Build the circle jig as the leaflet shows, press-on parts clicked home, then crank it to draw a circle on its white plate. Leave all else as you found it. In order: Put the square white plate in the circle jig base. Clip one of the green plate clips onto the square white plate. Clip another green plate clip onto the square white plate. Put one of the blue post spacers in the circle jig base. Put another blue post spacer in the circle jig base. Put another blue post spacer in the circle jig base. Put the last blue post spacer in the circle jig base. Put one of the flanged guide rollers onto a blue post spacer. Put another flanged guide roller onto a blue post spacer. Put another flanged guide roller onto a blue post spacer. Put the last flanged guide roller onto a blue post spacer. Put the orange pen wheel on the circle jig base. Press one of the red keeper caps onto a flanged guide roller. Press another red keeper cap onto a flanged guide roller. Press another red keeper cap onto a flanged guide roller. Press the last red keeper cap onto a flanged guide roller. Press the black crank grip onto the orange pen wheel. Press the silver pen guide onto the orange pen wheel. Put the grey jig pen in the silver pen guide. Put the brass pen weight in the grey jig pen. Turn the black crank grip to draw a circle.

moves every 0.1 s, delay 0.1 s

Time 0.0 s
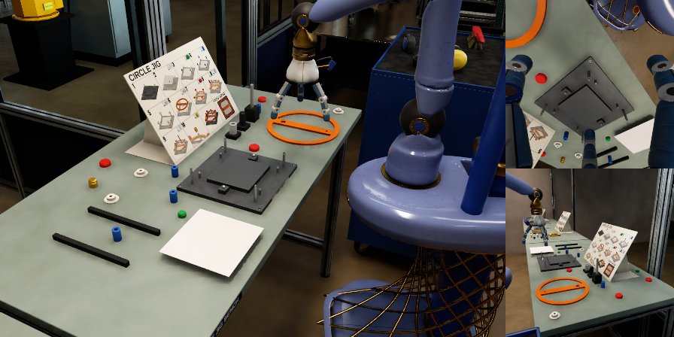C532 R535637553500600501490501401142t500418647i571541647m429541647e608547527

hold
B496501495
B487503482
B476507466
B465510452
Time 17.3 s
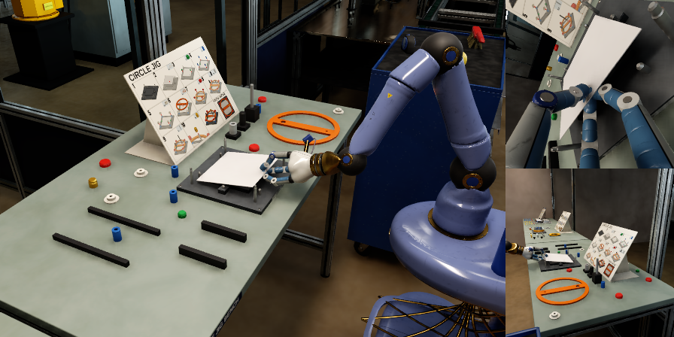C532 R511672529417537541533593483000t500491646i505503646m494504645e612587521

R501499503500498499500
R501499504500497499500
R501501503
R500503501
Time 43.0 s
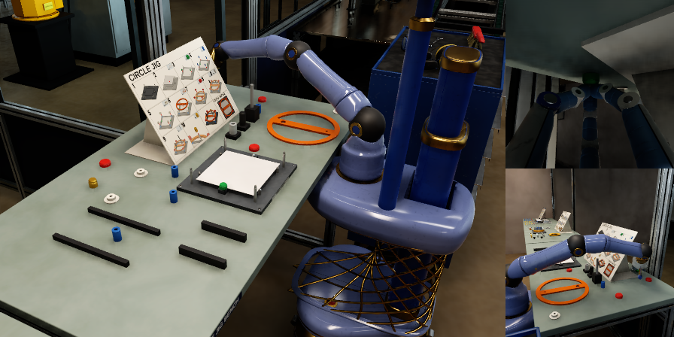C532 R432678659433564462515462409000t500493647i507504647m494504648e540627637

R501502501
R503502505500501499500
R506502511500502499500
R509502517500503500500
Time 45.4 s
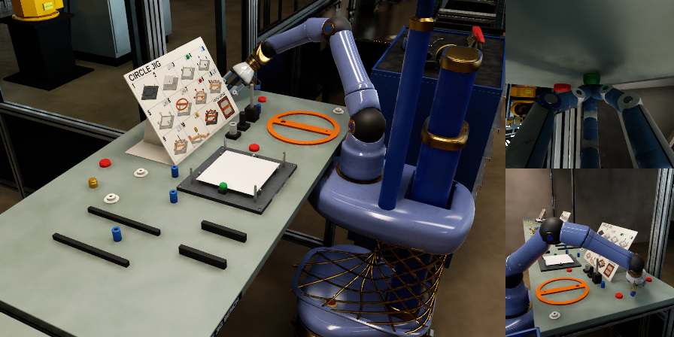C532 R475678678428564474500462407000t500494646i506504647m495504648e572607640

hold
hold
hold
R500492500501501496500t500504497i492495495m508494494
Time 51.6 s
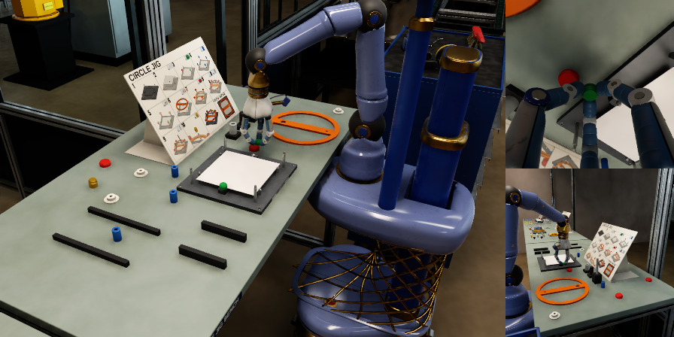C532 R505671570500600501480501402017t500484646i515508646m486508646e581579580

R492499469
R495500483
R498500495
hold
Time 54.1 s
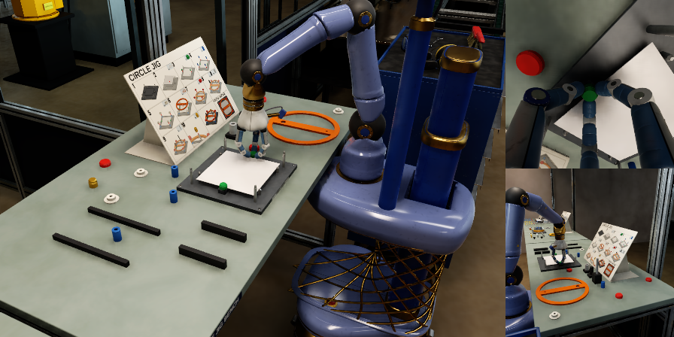C532 R502675559499600500480500402016t500484646i514508645m487507645e574581581

R500501500t500509496i491495496m510495496
R500499500t500508497i492495497m508495497
R500498500t500507497i493496497m508496497
Rm507496496
Rt500506497m507496496
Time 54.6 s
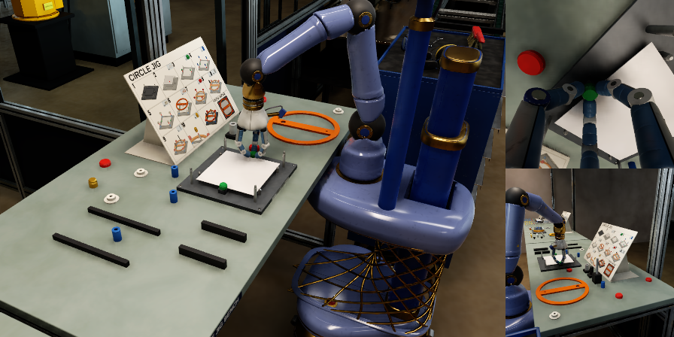C532 R502675559500600501480501402017t500484646i515508646m486508646e574581581

Ri493496497
Rm506496497
Rt500504498i495497498m505497498
Rt500502499i498499499m502499499
Rt500499500i501500500m500501500
Rt500499500i501501500m499501500
Rt500498500i502501500m498501500
Rt500498500i502501500m498501500
Rt500498500
Ri501501500m498501500
R500498502t500498500i502501500m497502500
R504491510t500496500i503502500m496502500
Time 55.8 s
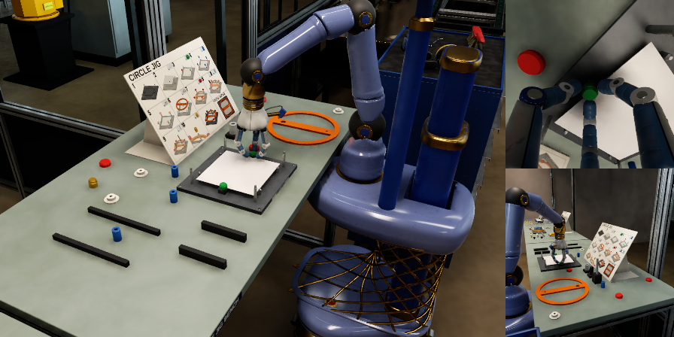C532 R502674559500600501480501402024t500480646i518510647m483510647e574581580

R509484519500501500500
R516487531500502500500
R520495541500503500500m499501500
R521499545500503499500
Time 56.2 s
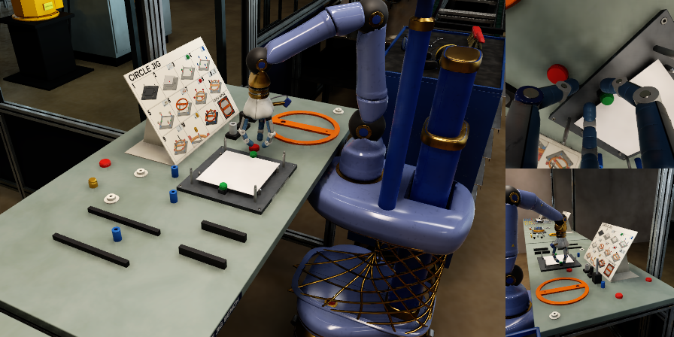C532 R507670570499600501478500403031t500476646i521512647m480511647e582579579

R522499546500503499500
R522499547
R523498547501503500500
R522499546501503500500
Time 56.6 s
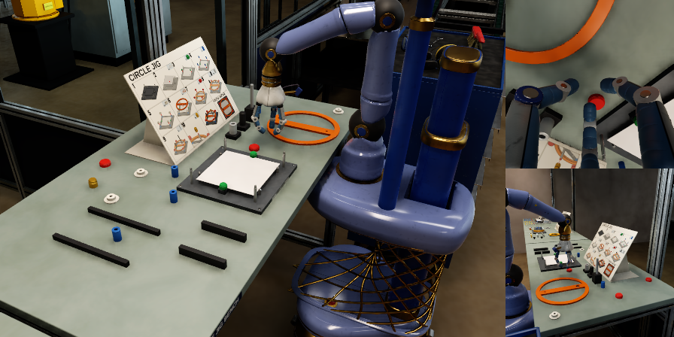C532 R517669590499600500474500403032t500476646i521512647m479512647e592579576

R522499546501503499500
R522499547501503499500
R522499547501503499500
R522499547501503499500
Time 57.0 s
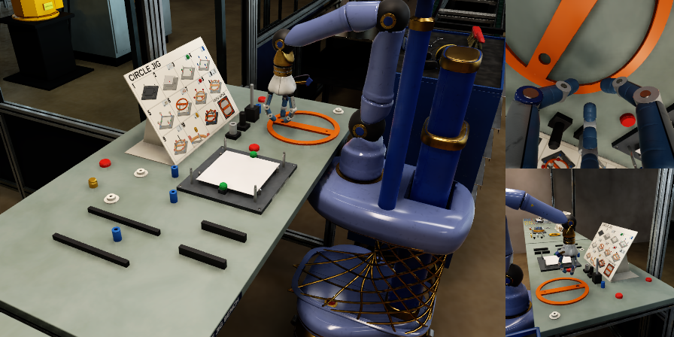C532 R527669610499600500469500405032t500476646i521512647m479512647e595579575

R519499548501503499500
R508499548501503500500
R494499547501503500500
R477500540
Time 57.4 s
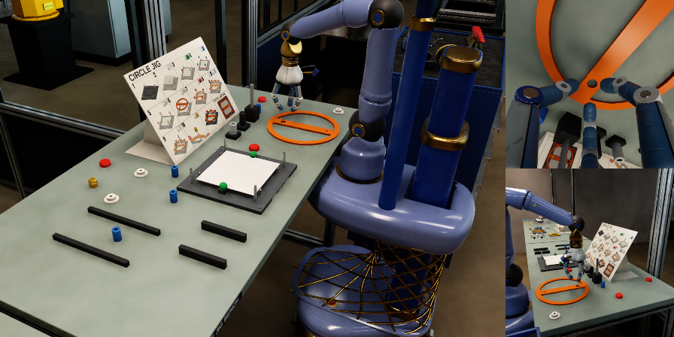C532 R533668631499600500465499406032t500476646i521512647m479512647e592579579

R463500531501502499500
R456500524501503500500
R455501519501503501500
R461501515501502501500
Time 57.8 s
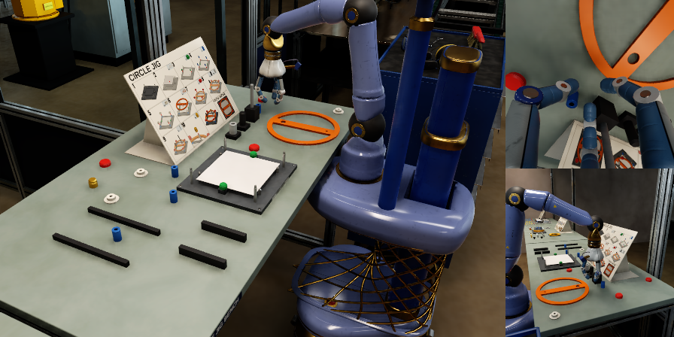C532 R518668644500600500461500408032t500476646i521512647m479512647e578581592

R469501512501502500500
R482500507
R493500502
hold
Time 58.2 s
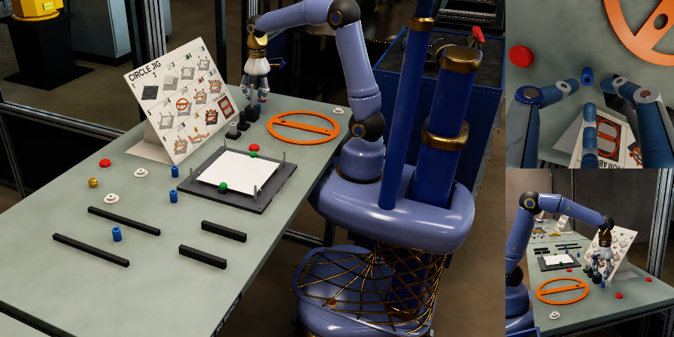C532 R507668649501600500459500409032t500476646i521512647m479512647e568584599

hold
R502511502
R505521504
R505522503
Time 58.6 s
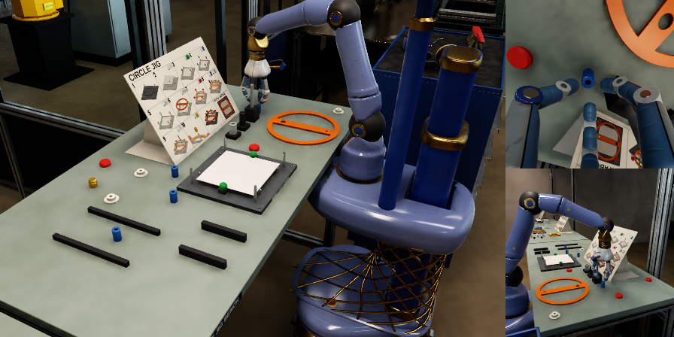C532 R507671649500600500459500409032t500476646i521512647m479512647e568585600

R502518501
R501511500
hold
hold
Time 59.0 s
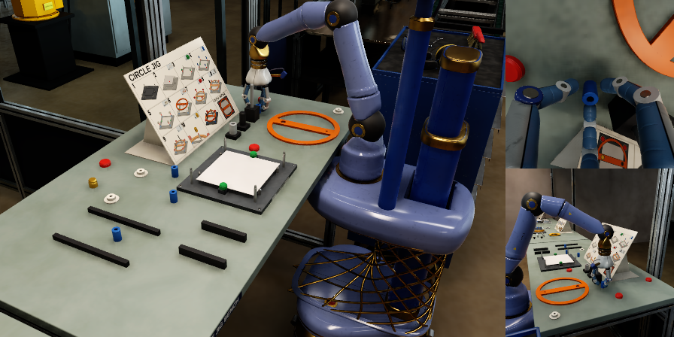C532 R508678650500600500459500409032t500476646i521512647m479512647e566585601

Rt500503500i497499500m502498500
Rt500505500i495498500m504497500
Rm504497500
Rt500505500i495497500m505498500
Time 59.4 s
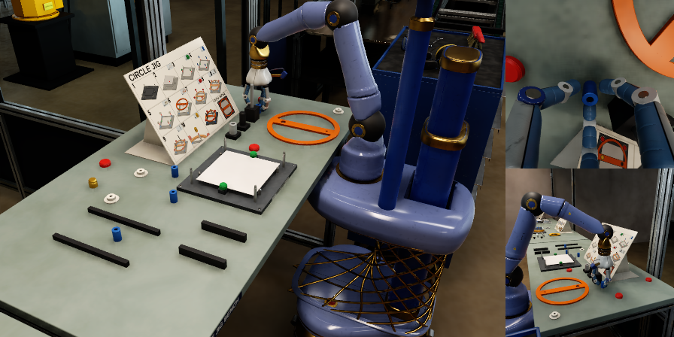C532 R508678650500600500459500409026t500479646i518511647m482510647e567585601

R500500500500500501500t500505500i495497500m505498500
Rt500505500i495497500m505498500
Rt500505500i495497500m505497500
Rt500501499i497498498m503498498
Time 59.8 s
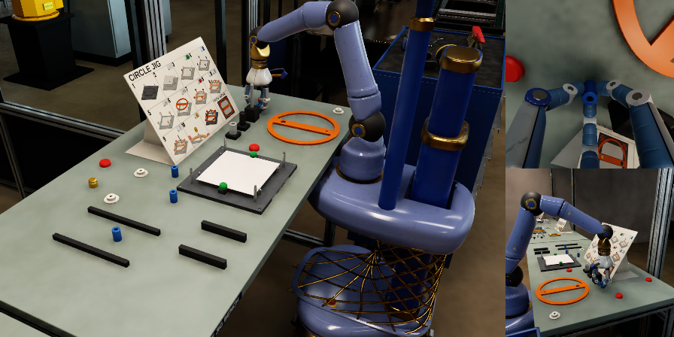C532 R508678650499600500459500409017t500484647i514508648m485509647e567585601

Rt500504498i493496496m507496496
Rt500508496i489494493m511494493
Rt500509496i488494494m511494494
Ri489494494
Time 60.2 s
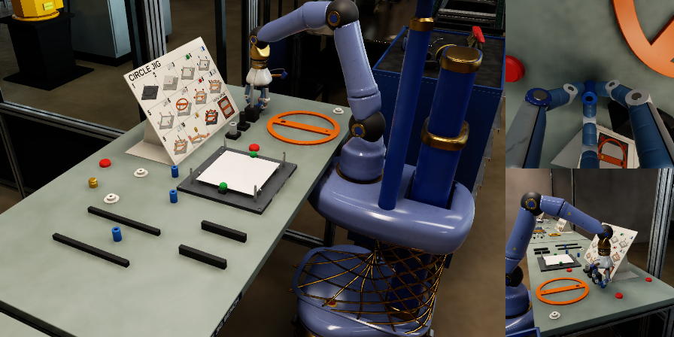C532 R508678650499600500459500409015t500484647i513507647m486508646e567585601

hold
Rt500508496
hold
R500498500
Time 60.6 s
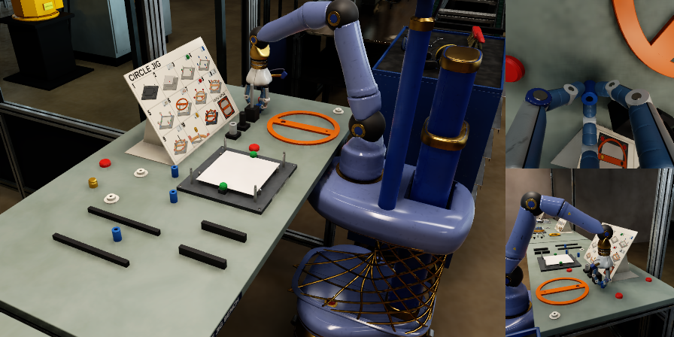C532 R508678650499600500459500409014t500485646i513507647m486508646e567585601

R503491499
R509484496500501500500
R520482491500504500500
R530483486500506500500
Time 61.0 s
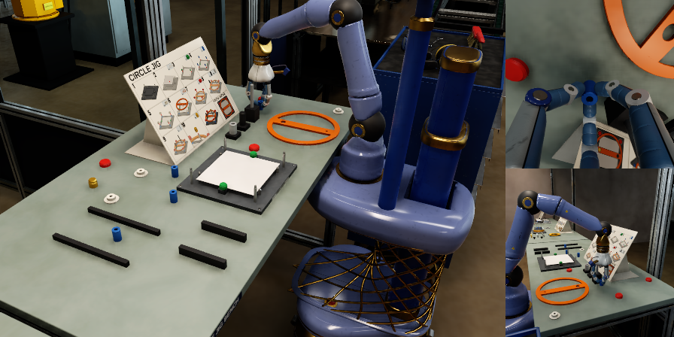C532 R511673648499600501458500409014t500485646i513507647m486508646e569584599

R537482482500507499500
R541481479500507499500
R540481474499508499500
R536483469499508499500
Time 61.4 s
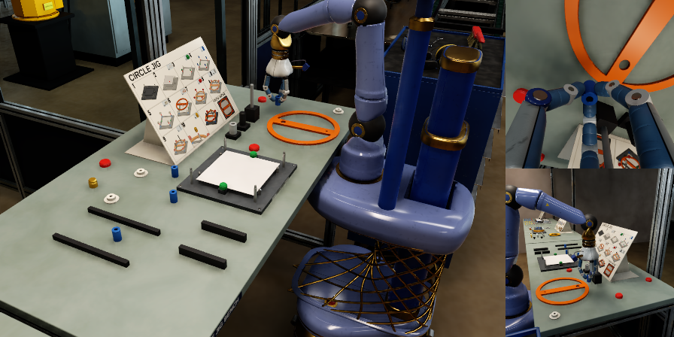C532 R528665640499600501448501414014t500485646i513507647m487508646e583580587

R525487460499508499500
R513491453499508499500
R502495449499508499500
R495499448499508499500
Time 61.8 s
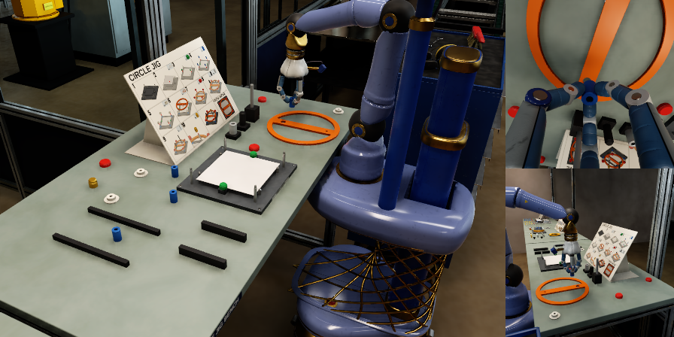C532 R537660621499600501438500421014t500485646i513507647m487508646e599579573

R492500448499508499500e512504483
R491500448499508500500
R492500448499508500500
R492500448499507500500
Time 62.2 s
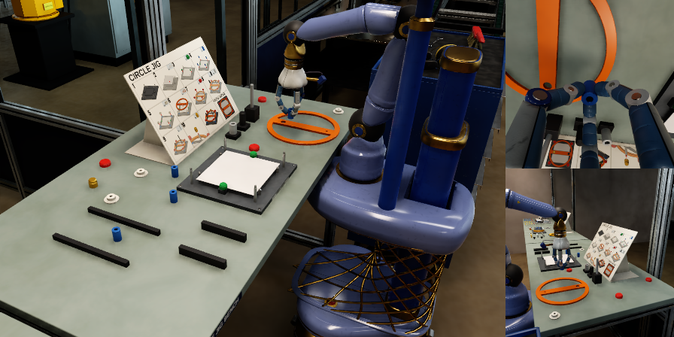C532 R533660598499600502429501430014t500485646i513507647m487508646e606581565

R491500447499508500500
R491500447498508500500
R492500448498508500500
R492500449499508500500e496500497
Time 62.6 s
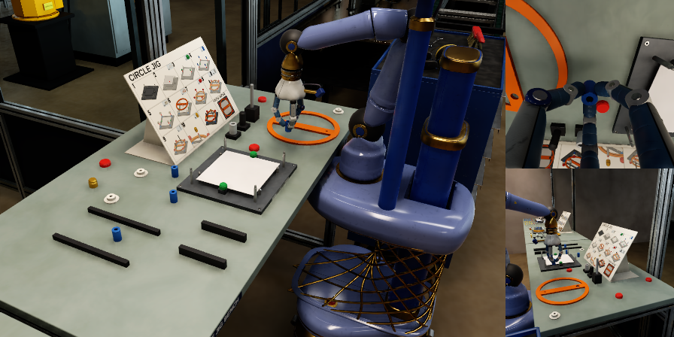C532 R529660576499600502421501439014t500485646i513507647m487508646e609583562

R492500451499507500500e494500497
R492500456498506500500
R494500463498505500500
R495500471499504501500
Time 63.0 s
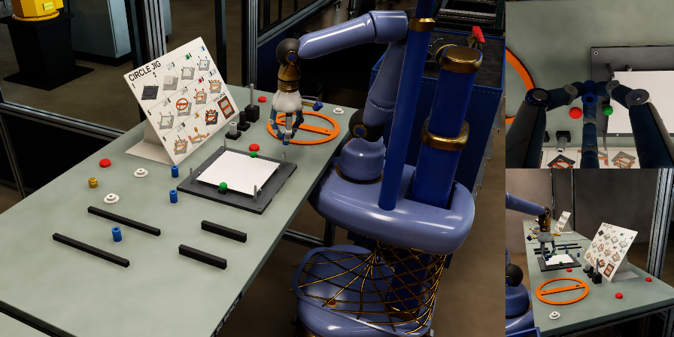C532 R526660555500600502415501447014t500485646i513507647m487508646e606582562

R497499483499503501500
hold
hold
R500500500499499500500
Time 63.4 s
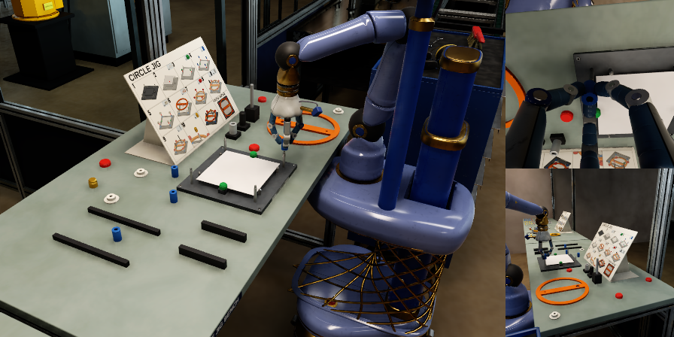C532 R525660549499600501413500451014t500485646i513507647m487508646e604582562

hold
hold
R499501498
R499503497
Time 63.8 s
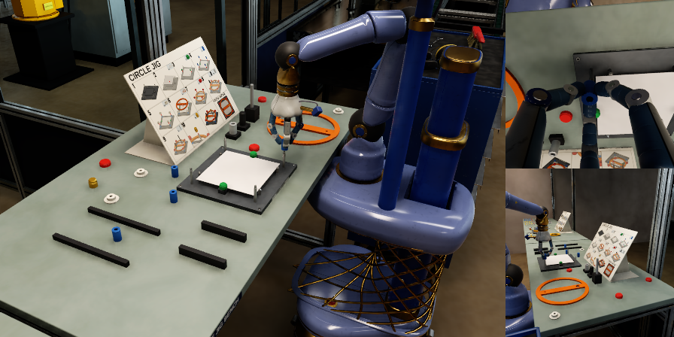C532 R525660549499600501413500450014t500485646i513507647m487508646e604582562

R500504499
R500504500
R500505500
R500507500
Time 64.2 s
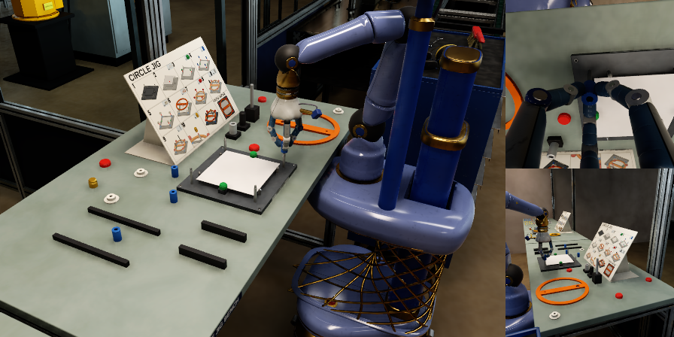C532 R525662549499600501413500450014t500485646i513507647m487508646e603582563

R500509500i490493494
R500511500
R500513500
R500516500
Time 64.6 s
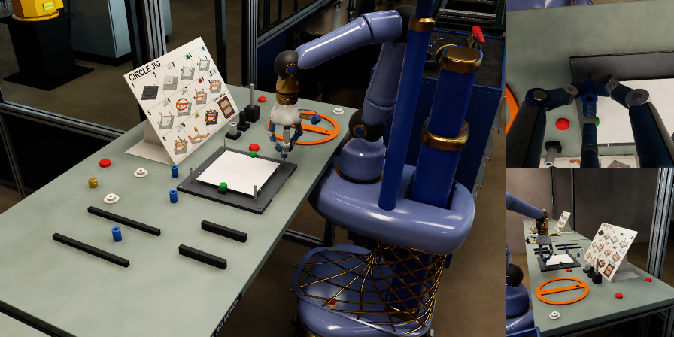C532 R525667549499600501414500450014t500485646i513507646m487508646e602581564

R500518500
R500517501
R500511500
R500506500
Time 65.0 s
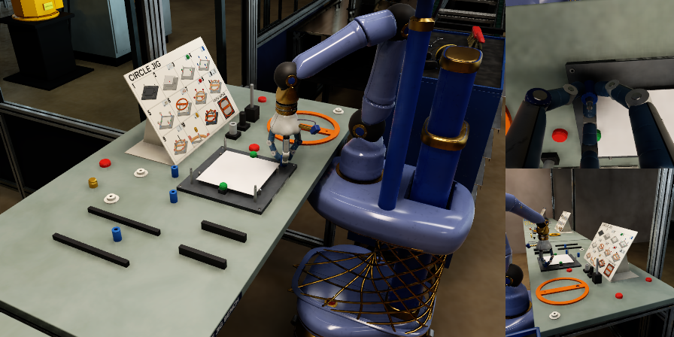C532 R525674549499600501414500450014t500485646i513507646m487508646e598581566

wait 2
Rt500507497i492495496m508496496
Rt500502499i497498499m503499499
Rt500499500i501500500m499500500
Rt500498500i501501500m499500500
Rt500498500i501501500m498501500
Rt500498500i502501500m498501500
Rt500498500i502501500m497502500
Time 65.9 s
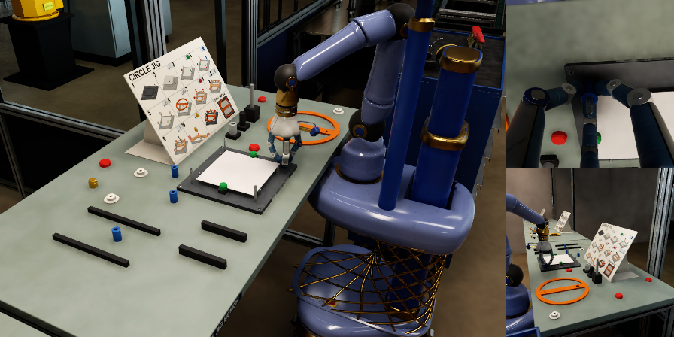C532 R525675549499600501414500450019t500482646i515508647m485509647e598580566

Ri502501500m498501500
Rt500499500i502501500
Rt500499500
R500497500t500497500i502502500m498501500
R498482500t500496500i504502500m497502500
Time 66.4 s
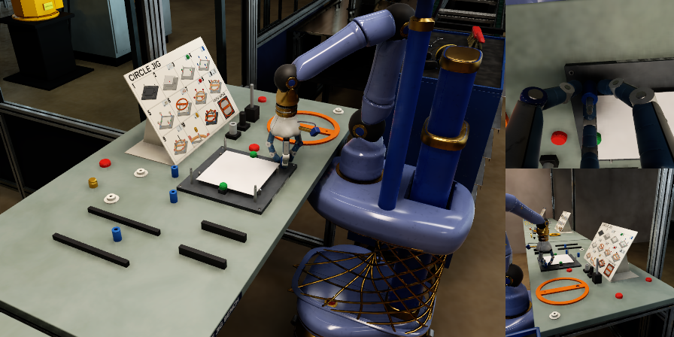C532 R525675549499600501414500450024t500480646i517510647m483510647e598580566

R493468499i503502500m497502500e507501493
R476474497500502500500t500498500
R457489496500503499500
R447497496500503499500
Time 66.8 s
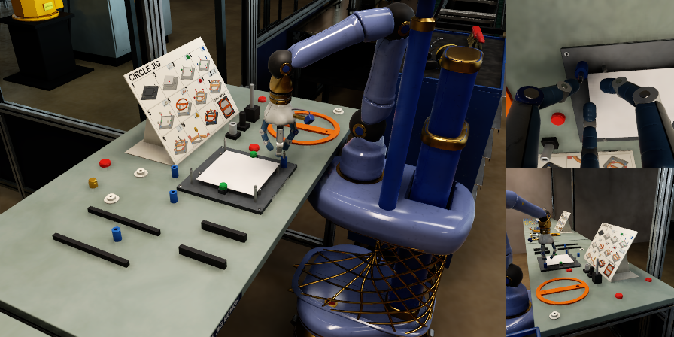C532 R517665548499600501413500451031t500476646i520512647m480512647e596580566

R445500494500503501500
R445502493499504502500
R444504493499504501500
R445504494500504501500
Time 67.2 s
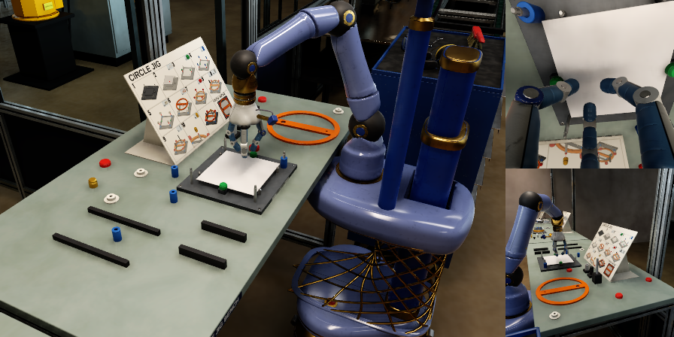C532 R493665546500600500410500456031t500476646i521512647m479512647e563584589

R445504494500504501500
R446503494500503501500
R446503494500503502500
R447503493500503502500
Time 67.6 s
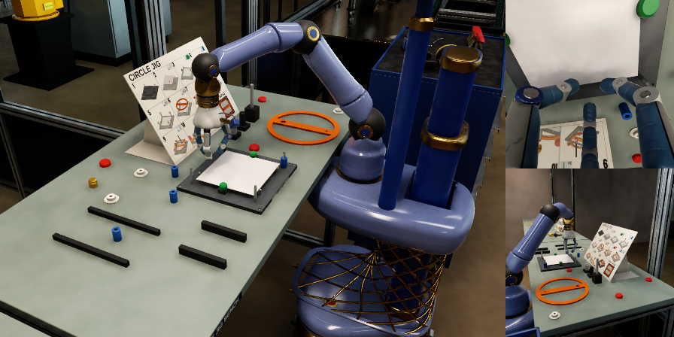C532 R469666544501600500408500461031t500476646i521512647m479512647e539597588

R449503494500503501500
R455504495500503501500
R464503495501502502500
R480501497501501502500
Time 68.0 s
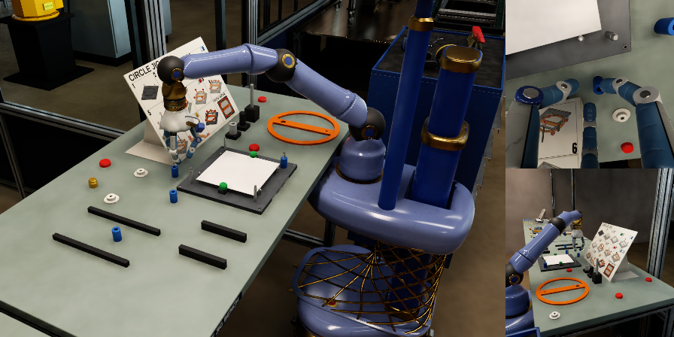C532 R448668542501600500406500466031t500476646i521512647m479512647e522615578

hold
R499499500
hold
hold
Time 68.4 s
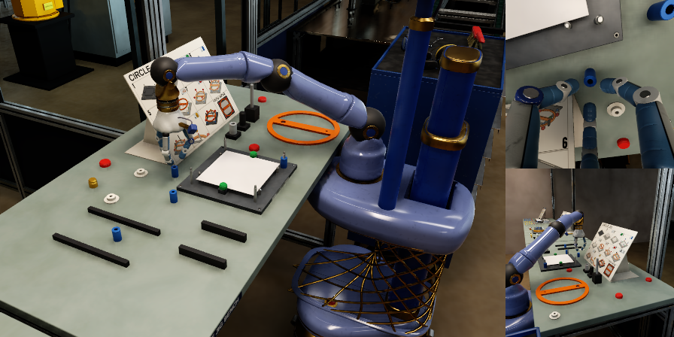C532 R445668541499600500406499466031t500476646i521512647m479512647e519620572

R501511499
R502521499
R501522500
R500517500
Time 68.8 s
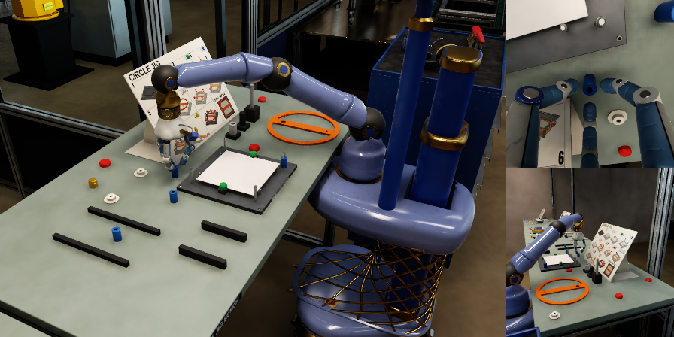C532 R445674541499600501406499466031t500476646i521512647m479512647e519620574

R500510500
hold
hold
Rt500502500i497498500m503498500
Rt500505500i495497500m505497500
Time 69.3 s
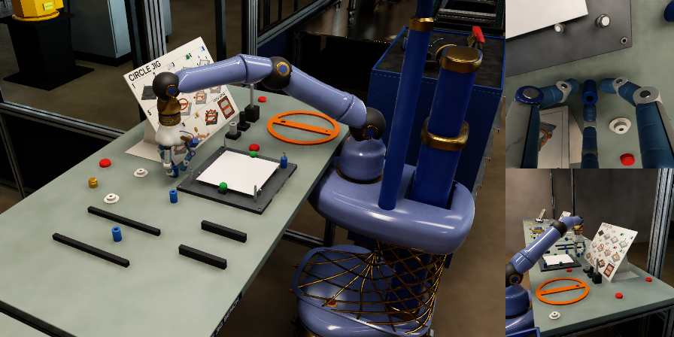C532 R445678541499600500406499466031t500476646i521512647m479512647e519620576

hold
Rt500505500i495497500m505497500
Rt500505500i495497500m505497500
Rt500505500i495497500m505497500
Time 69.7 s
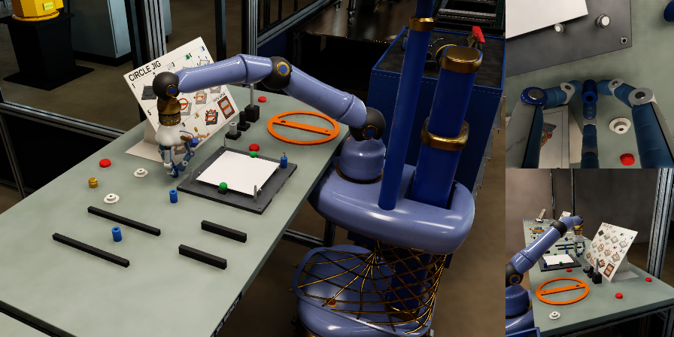C532 R445678541499600500406499466021t500481646i516509647m484509647e519620576

Rt500502500i499499499m501500499
Rt500503498i494497497m505497497
Rt500506496i490495494m509495494
Rt500508495i487493493m512493493
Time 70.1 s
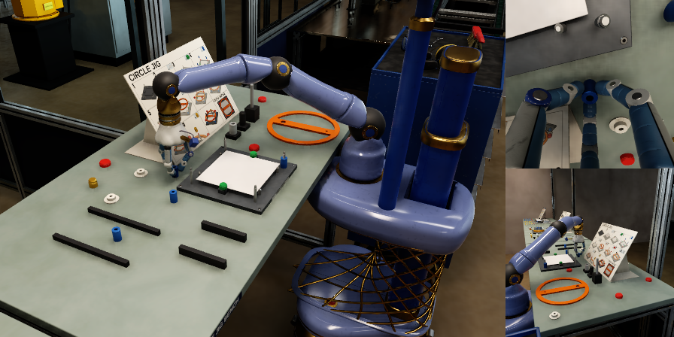C532 R445677541499600500406499466017t500484647i514508647m486508647e519620576

Rt500508496
Ri489494494m511494495
Rt500507497
hold
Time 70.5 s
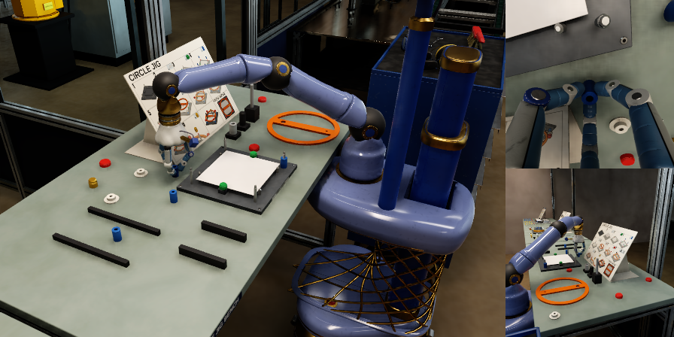C532 R445678541499600500406499466015t500484646i513507646m487508646e519620576

hold
R503490502500501500500
R507480505500502500500
R514475512500505500500
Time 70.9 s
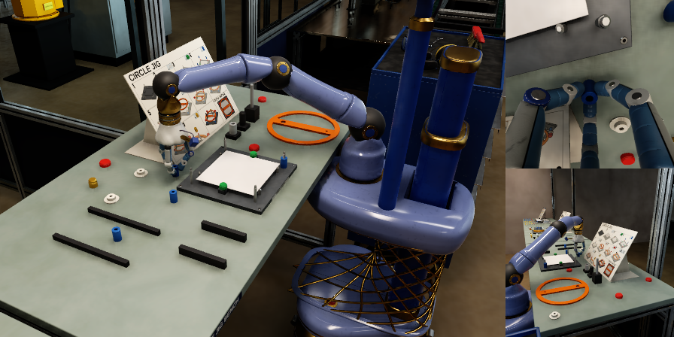C532 R445676541499600500406499467015t500484646i513507646m487508646e519619576

R522474519500508500500e519473523
R529471524500509500500
R533470528500510499500
R536477531499510499500i488495494m510493495
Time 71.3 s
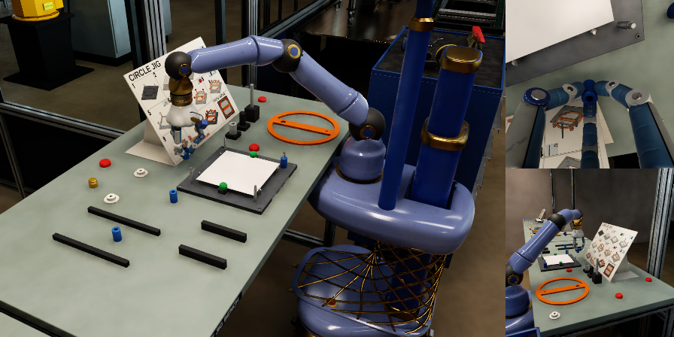C532 R455664549498600501403498477015t500484646i514507646m487508646e528607585

R539485533499510499500
R538495532500510499500
R534502529500509499500
R528505524500507499500
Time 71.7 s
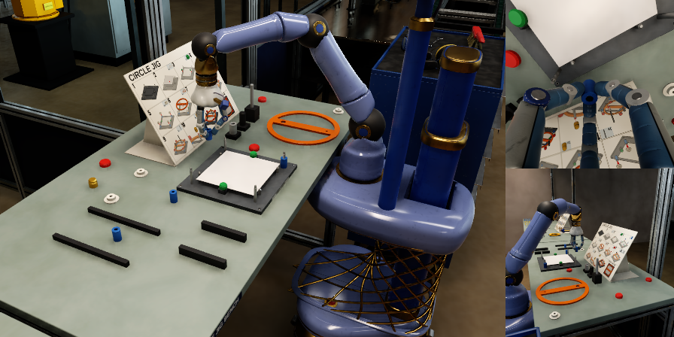C532 R471658563498600500400498492015t500484646i513507646m487507647e547592593

R522505518500506498500
R512503510
hold
hold
